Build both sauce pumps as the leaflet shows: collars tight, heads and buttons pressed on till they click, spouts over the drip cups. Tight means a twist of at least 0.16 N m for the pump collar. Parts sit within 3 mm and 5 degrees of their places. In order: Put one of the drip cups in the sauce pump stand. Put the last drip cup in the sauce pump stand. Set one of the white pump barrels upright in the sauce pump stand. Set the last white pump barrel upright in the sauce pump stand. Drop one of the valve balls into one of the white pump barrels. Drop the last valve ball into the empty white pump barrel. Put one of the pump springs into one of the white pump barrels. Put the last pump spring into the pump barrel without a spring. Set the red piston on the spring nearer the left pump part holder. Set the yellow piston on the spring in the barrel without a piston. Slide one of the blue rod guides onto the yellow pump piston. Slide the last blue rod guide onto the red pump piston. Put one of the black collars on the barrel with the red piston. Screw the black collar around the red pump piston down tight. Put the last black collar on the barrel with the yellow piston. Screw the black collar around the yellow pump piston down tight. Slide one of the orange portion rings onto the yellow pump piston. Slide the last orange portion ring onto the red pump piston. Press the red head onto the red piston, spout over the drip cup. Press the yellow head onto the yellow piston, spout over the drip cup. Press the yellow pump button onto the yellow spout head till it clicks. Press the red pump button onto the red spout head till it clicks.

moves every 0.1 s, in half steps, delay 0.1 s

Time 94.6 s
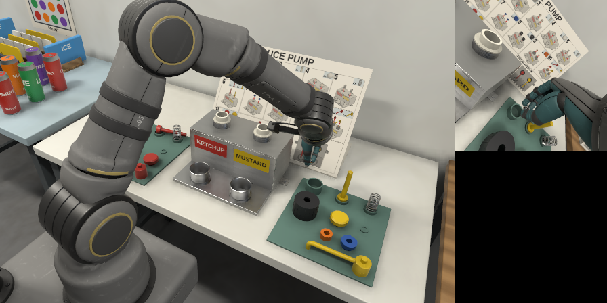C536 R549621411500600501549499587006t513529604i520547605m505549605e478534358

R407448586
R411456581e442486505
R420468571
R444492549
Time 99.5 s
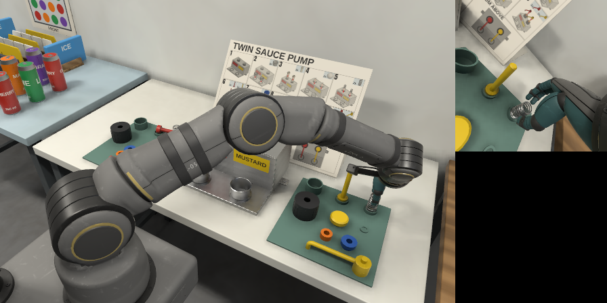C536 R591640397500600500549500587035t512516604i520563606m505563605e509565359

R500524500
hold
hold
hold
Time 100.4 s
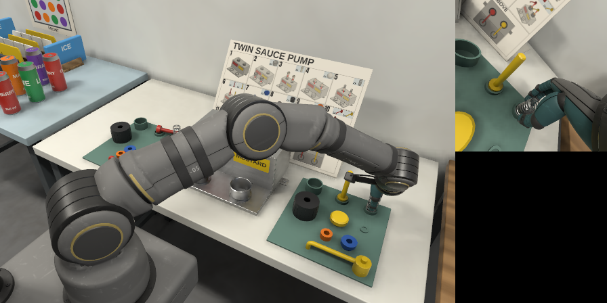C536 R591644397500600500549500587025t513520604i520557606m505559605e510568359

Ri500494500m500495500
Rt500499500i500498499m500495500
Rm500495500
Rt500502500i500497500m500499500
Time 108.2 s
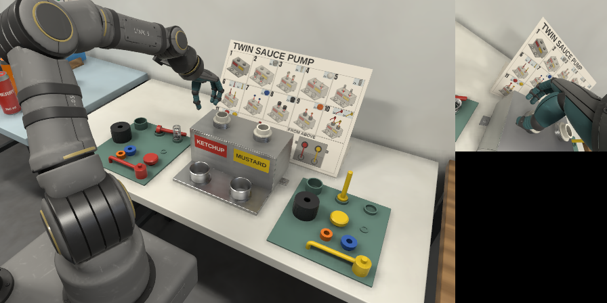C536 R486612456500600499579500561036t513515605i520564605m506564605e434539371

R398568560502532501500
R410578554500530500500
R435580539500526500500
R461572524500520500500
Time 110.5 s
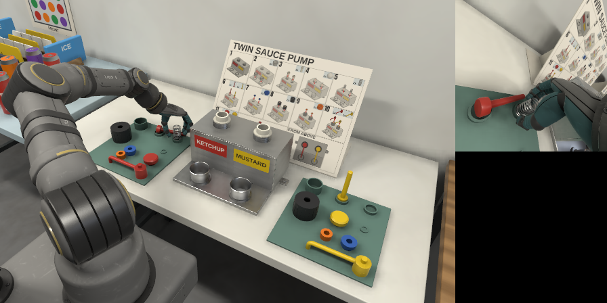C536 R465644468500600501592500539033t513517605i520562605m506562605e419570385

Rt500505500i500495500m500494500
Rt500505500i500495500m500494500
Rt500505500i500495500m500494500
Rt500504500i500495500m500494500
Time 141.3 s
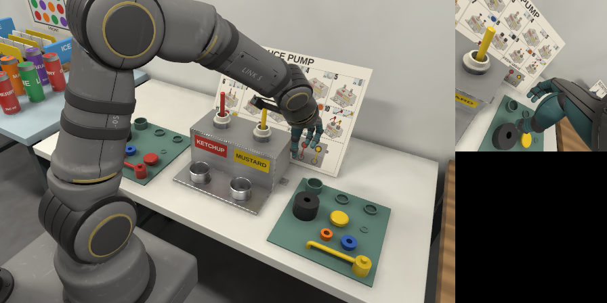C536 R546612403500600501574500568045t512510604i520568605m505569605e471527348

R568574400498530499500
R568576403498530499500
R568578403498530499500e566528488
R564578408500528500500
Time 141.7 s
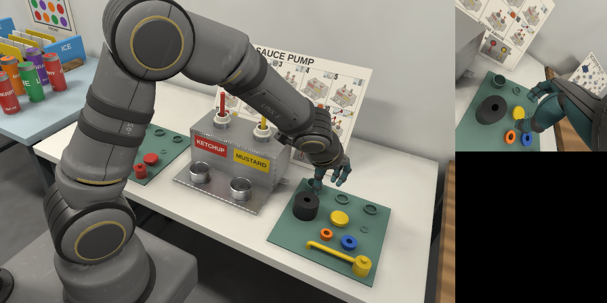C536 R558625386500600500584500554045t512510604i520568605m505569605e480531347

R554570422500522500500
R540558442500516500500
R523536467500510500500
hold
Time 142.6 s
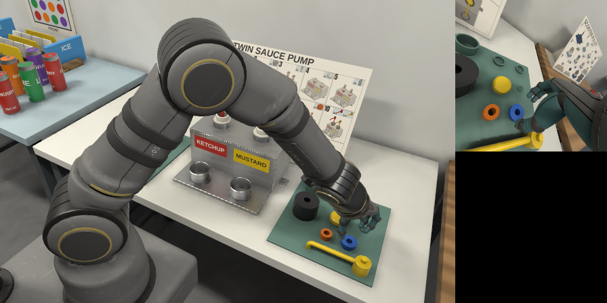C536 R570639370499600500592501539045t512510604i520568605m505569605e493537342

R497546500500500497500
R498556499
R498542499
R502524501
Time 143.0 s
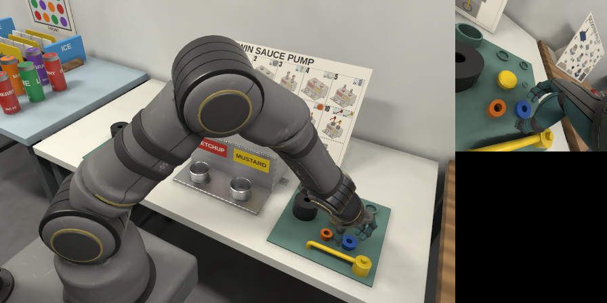C536 R569645370500600500592500539045t512510604i520568605m505569605e498540335

hold
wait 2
Rt500503500i500497500m500497500
Rt500506500i500495500m500495500
Ri500495500m500495500
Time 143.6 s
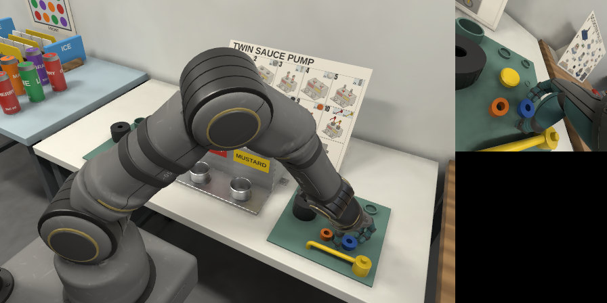C536 R569647370500600500592499539045t512511604i520568605m505568605e500543332

Rt500505500i500495500m500495500
Rt500504500i500496500m500495500
Rt500504500i500496500m500495500
Rt500504500i500496500m500495500
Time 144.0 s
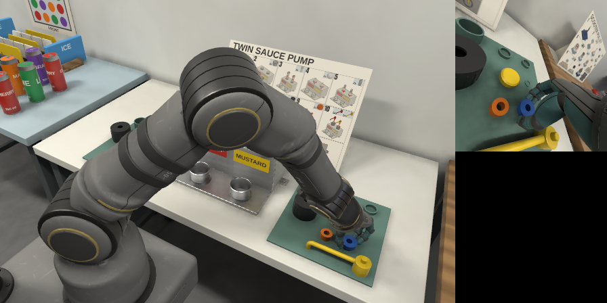C536 R569647370500600500592499539032t513517604i520561605m505561605e500543332

Rt500499500i500496500m500499500
Rt501500500i499500500m500499499
Rt501506499i499499500m500497499
Rt501511498i499498499m500495498
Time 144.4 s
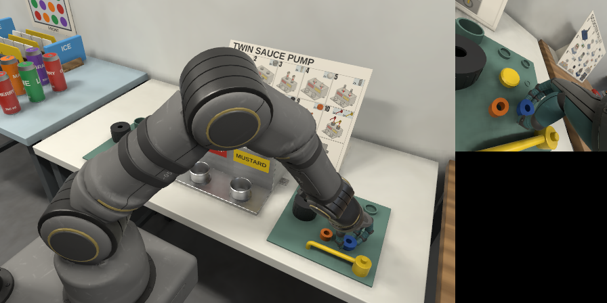C536 R569647370500600500592499539029t513517605i520558605m505559605e500543332

Rt501514497i500495499m500494498
Rt500512497m500494498
Ri499494499m500493498
Ri499494499
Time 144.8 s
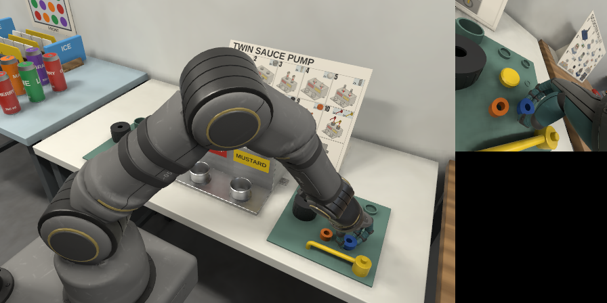C536 R569647370500600500592499539026t513520604i520559605m505558605e500543332

hold
hold
R496480505500498500500
R488456514500496500500
R474428536500492500500
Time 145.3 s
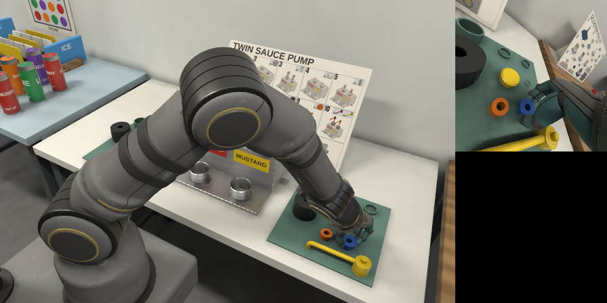C536 R569647370500600500592500539026t513520604i520558605m505558605e500542333

R459416560500490500500
R446410580500488500500
R438412589500488500500
R436416592500488500500
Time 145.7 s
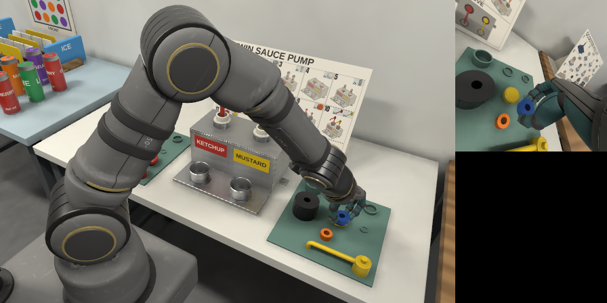C536 R563633378501600500590499545026t513520604i520558605m505558605e486534346

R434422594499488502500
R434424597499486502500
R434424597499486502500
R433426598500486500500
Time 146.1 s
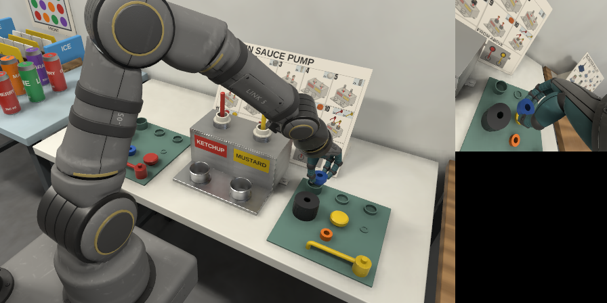C536 R552618394501600500586499551026t513520604i520558605m505558605e471529353

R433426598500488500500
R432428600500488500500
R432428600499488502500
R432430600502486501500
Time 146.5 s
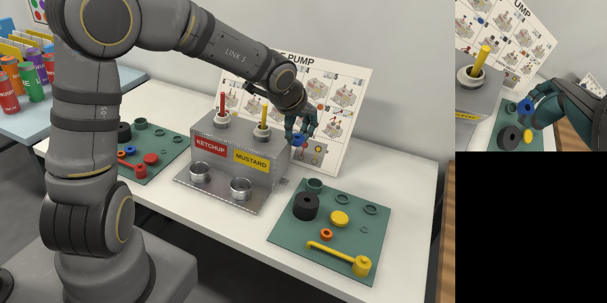C536 R540605411501600500582499558024t512520604i520559605m505556604e462527352

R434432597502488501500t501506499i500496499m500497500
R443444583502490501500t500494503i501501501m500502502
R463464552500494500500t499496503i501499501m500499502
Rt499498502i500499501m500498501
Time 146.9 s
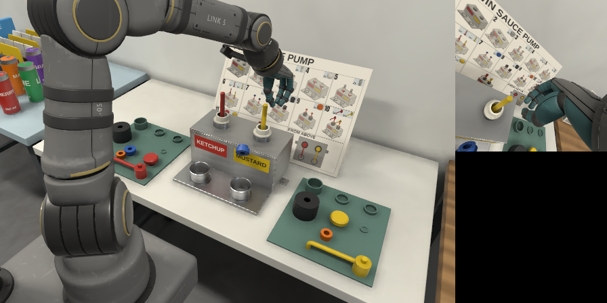C536 R529593428500600500577499563009t513530602i520552604m505551604e458527354

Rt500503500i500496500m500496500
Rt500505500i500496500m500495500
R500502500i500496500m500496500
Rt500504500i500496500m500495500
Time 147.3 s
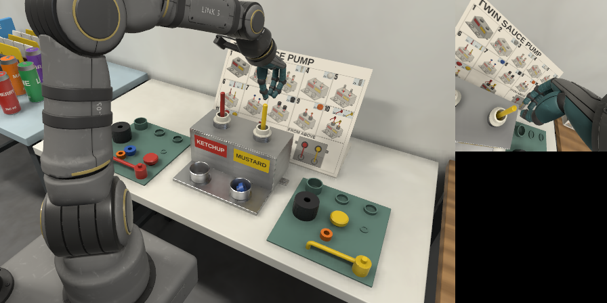C536 R526591431500600500577499564007t513529604i520550605m505548605e457527354

Rt500504500i500495500m500495500
R495508490500504500500t500494500i500506500m500508500
R484520473501514498500t500489500i500510500m500513500
R471540451501524496500i500510500
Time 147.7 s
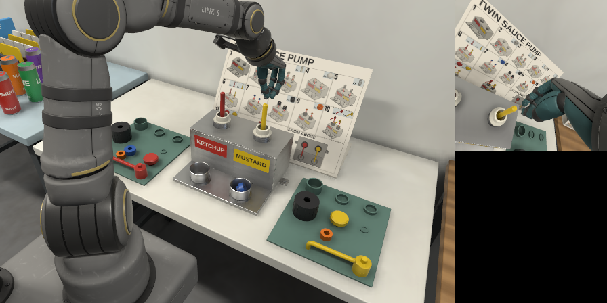C536 R526591430500600500577499564001t513532604i520547605m505545605e457527354

R460562436501534496500
R456580432501540496500
R454592434502544494500
R457598439502544494500
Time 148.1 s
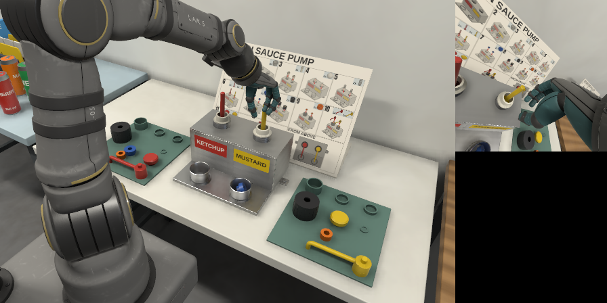C536 R520600421503600501587497550022t513522604i520557605m505557605e456525345

R462604443501544493500
R465608451501544493500
R470612461502544494500
R480606474502540494500
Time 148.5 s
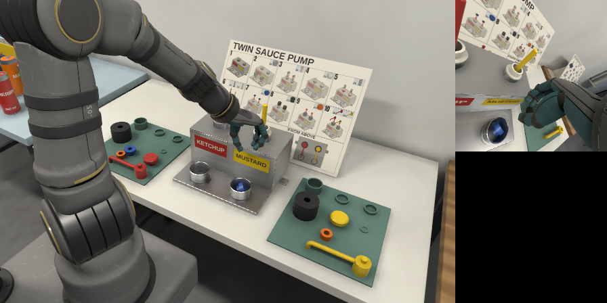C536 R514617410507600501596493525022t513522604i520557605m505557605e452525348

R494592489501532496500
R502566501503522497500
R503538505
hold
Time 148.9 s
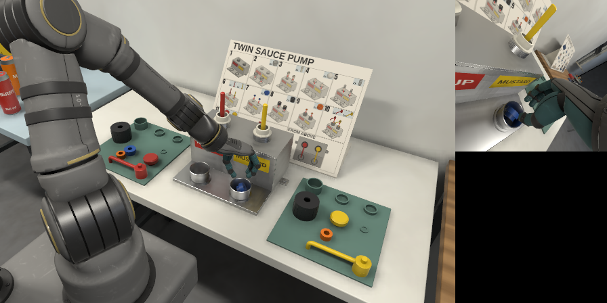C536 R511633407510599500599490505022t513522604i520557605m505557605e440534366

hold
hold
R502512501t500502500i500498500m500498500
R502522501t500504499m500498499
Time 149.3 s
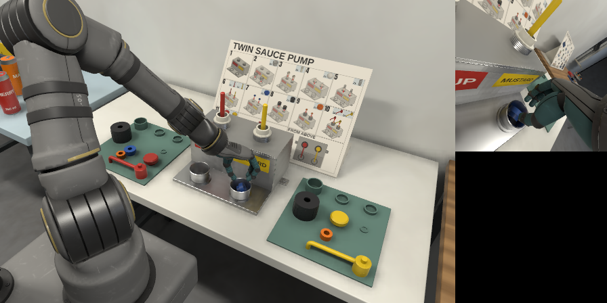C536 R511635408510599501599490503022t513522604i520557605m505557605e439535368

R502530501t500501500m500499500
R500528500
R500520500
hold
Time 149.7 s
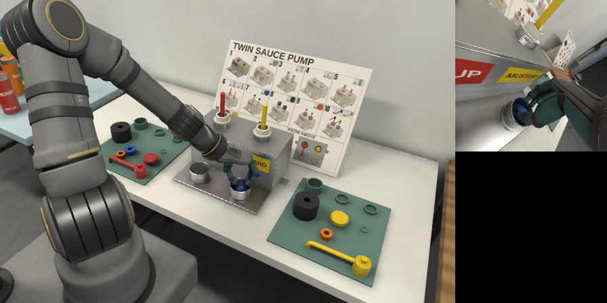C536 R511639408511599501599489503019t513523604i520555605m505555605e438538371

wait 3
R500504500
R501508498
R501512498
R501516498
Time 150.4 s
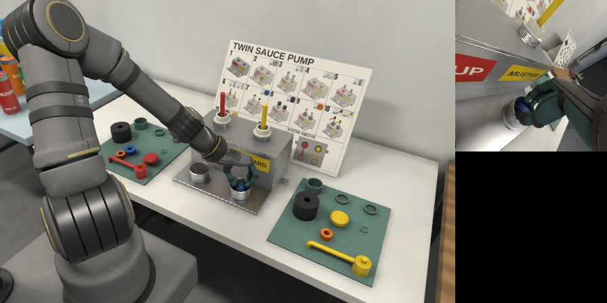C536 R511640408510599501599490503019t513523604i520555605m505555605e437539372

R500516500
R500502500
Ri500501500
Rm500503501
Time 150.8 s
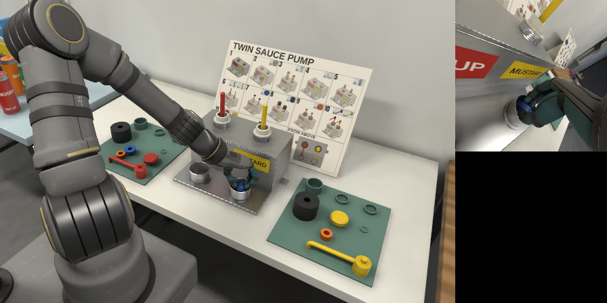C536 R511641408511599501599489503016t513525604i520554605m505553604e437540374

hold
Rm500501500
hold
Rt500500501i500499500m500499500
Rt500501500
Rt500507498i499497499m500497499
Rt501512496i499494498m500495498
Rt501511497m500495499
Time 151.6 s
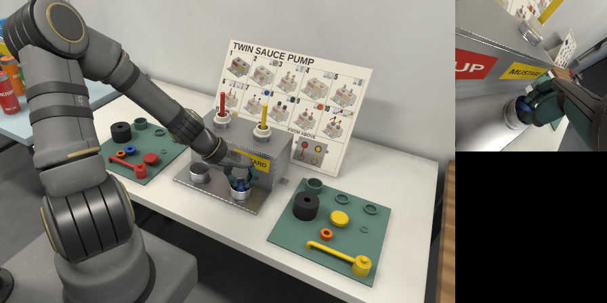C536 R511641408510599501599490503012t513528603i520553605m505553604e437540373

Rt500494501i501503501m500502501
Rt500496502i500502501m500502501
Rt500500501i500500501m500499500
Rt500504499
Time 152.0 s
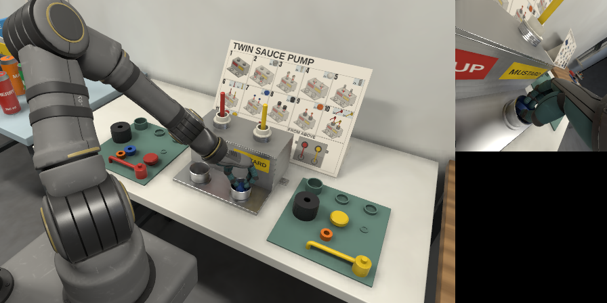C536 R511641408510599501599490503011t513529603i520553605m505552605e437540373

R500504500498500496500t499497501i500500501m500500501
Rt499494502i500501500m500502501
Rt499493502
Rt499495501
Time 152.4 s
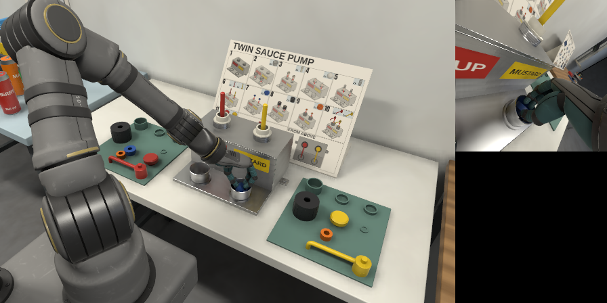C536 R511641408512599500599488503012t513528604i520552605m505552605e436541373

Rt500497500
R500502500t500499500
hold
Rt500501500
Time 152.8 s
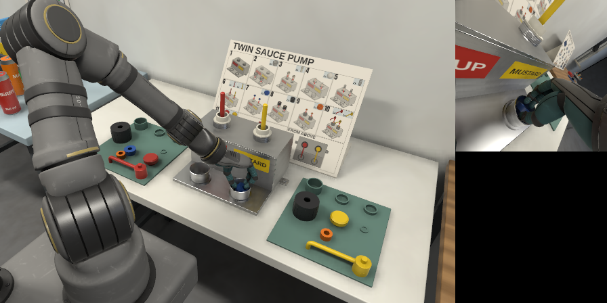C536 R511641408512599500599488503015t512524605i520552605m505553605e436541374

hold
R503500500t500502500
R504500501
hold
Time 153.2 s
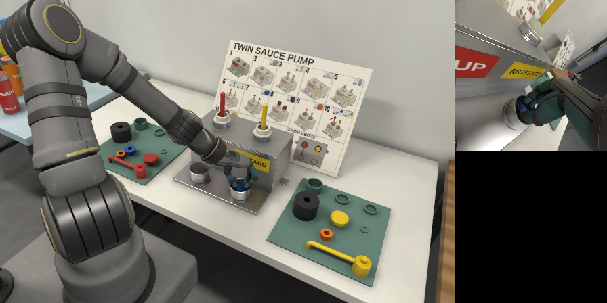C536 R511641408512599500599488503014t512526605i520552605m505553605e436541373

R504500501
hold
R504500498
R503500500
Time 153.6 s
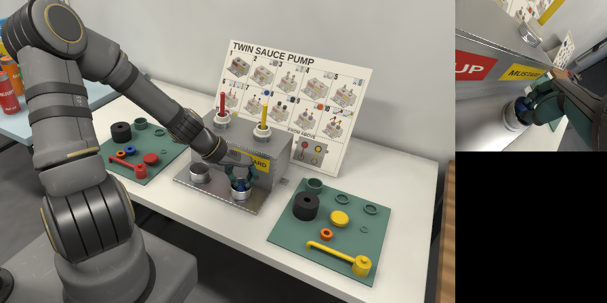C536 R512640408512599500599488503013t512526605i520552605m505553605e436540373

R503500500
R504500501
hold
hold
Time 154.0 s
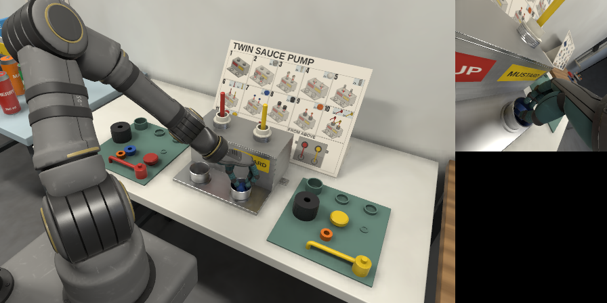C536 R512640408512599500599488503013t512526605i520552605m505553605e437540373

hold
R501502498
R500502497500502497500
R498504499500504494500
R497504497501504493500
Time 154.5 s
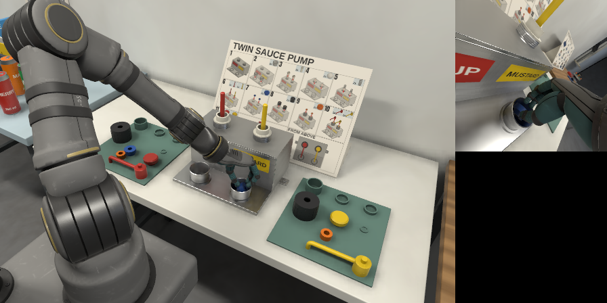C536 R512640408513599500599487503013t512526605i520552605m505553605e436540373

R497506500501504493500
R498506499501506493500
R497506500499506492500
R498506499
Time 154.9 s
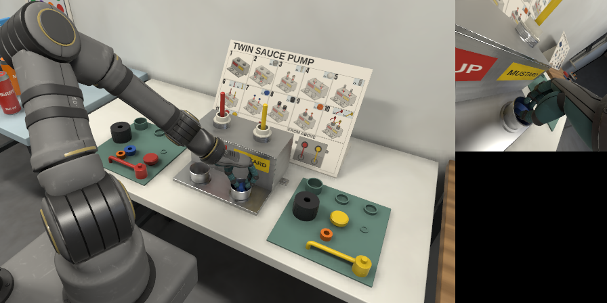C536 R512641408517598500598483500013t512526605i520552605m505553605e433543375

R500506500500502494500
hold
hold
hold
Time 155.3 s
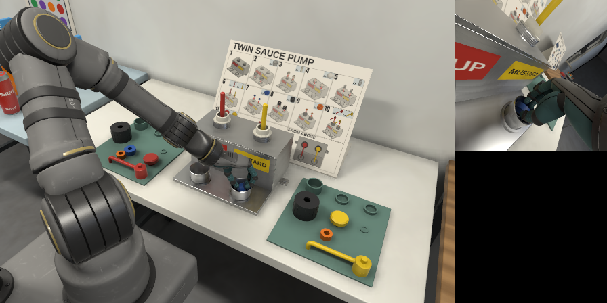C536 R512641408521598500598479498013t512527605i520552605m505552605e430545376

R501502498500500506500
R501502498499500510500
hold
R500502500500500506500
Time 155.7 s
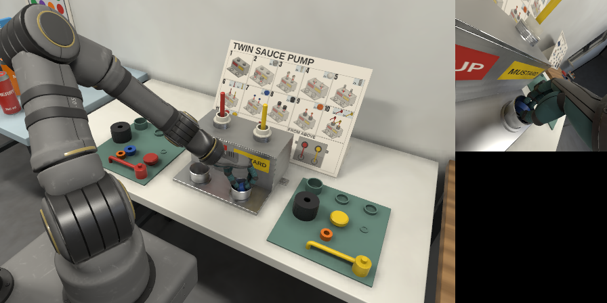C536 R512641408517599499598483498013t512527605i520552605m505552605e432544375

hold
hold
hold
Rt500506500i500496500m500495500
hold
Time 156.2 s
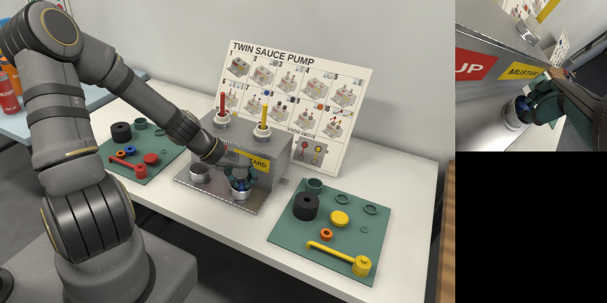C536 R512641408516599500599484498013t512527605i520552605m505552605e434543375

Rt500506500i500496500m500495500
Rt500502499i500499500m500499499
Rt501507497i500498499m500497498
Rt501510497i499497499m500496498
Rt501509497
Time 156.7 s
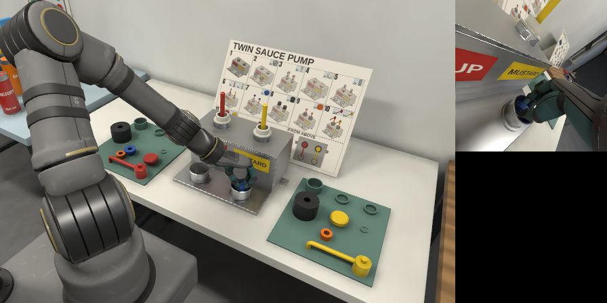C536 R512641408516599500599484498007t513530605i520550605m506549605e434543375

hold
Ri500496498
hold
hold
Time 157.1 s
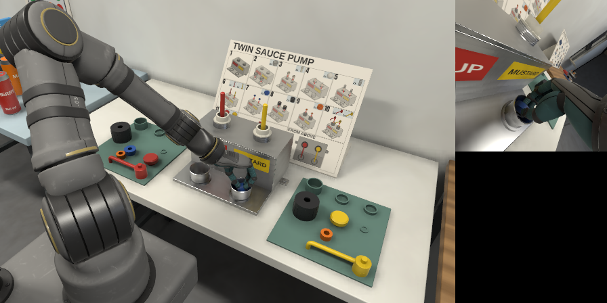C536 R512641408516599500599484498006t513531604i520550605m506549605e434543375

R500492500
R500478500
R502460501
R502448501500500497500t500504499i500499500
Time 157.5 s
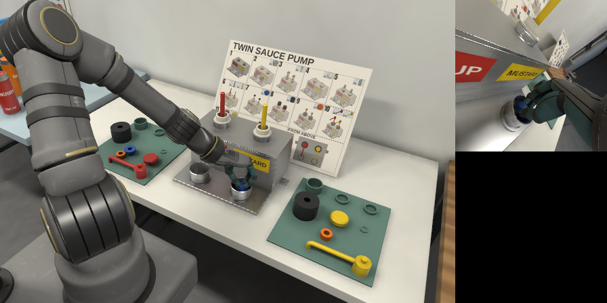C536 R512639408516599500599484498001t513534603i520548604m506548605e434541373

R500436503501500490500t500502499
R497440503499500486500t499498502i500499501m500497501
R497462503t499499502
Ri500498501m500496501
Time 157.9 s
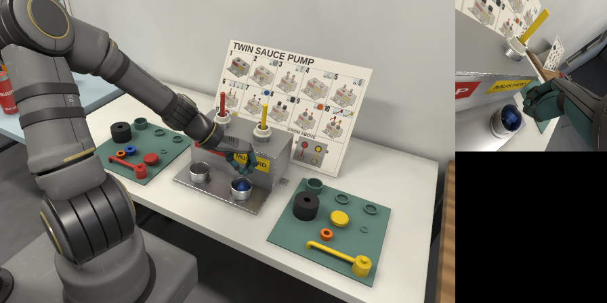C536 R512629408520598500598480498000t513537603i520547604m506546604e434536366

Rt500501500i500496500
Ri500496500
R500508500t500501500i500499500m500499499
R500522500500496500500t500498500i500503500m500503499
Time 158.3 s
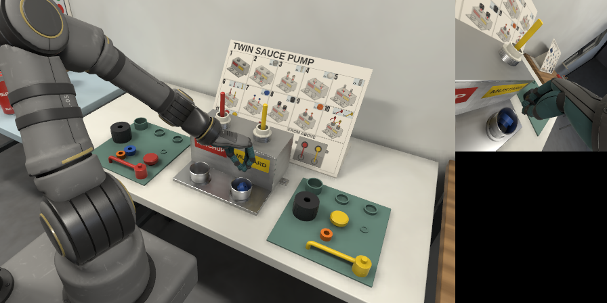C536 R512627408522598500598478498000t513535605i520544605m506543606e434535365

R501538498500494503500t500493500i501508501m500508500
R501548498t500491500i500509500m500509500
R501550498
R500550500500498500500
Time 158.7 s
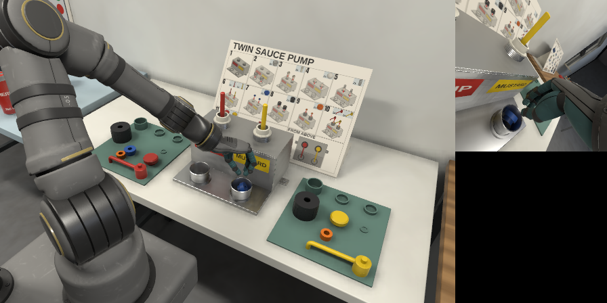C536 R512632408521598500598479501007t513530605i521550606m506549605e432538368

R502544501
R500530500
hold
R501504498
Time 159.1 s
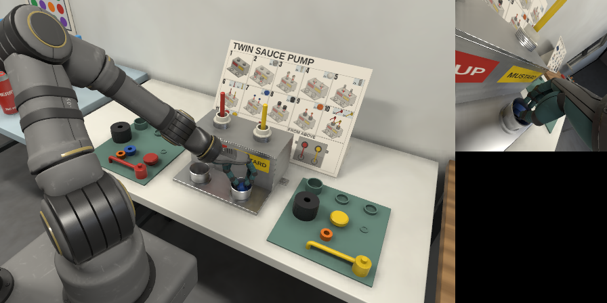C536 R512639408521598500598479501014t513526605i520553605m506552605e429544374

hold
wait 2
R500504500
R502508501
R502510501
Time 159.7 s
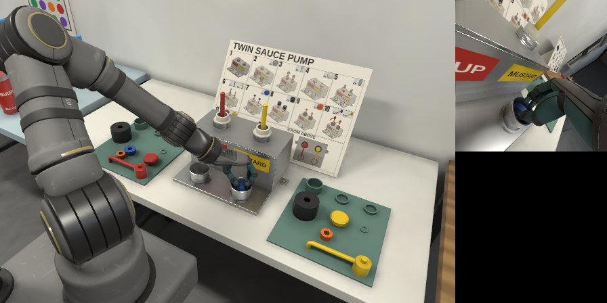C536 R512640408521598500598479501014t513526605i520553605m506553605e429545374

R502512501
hold
hold
hold
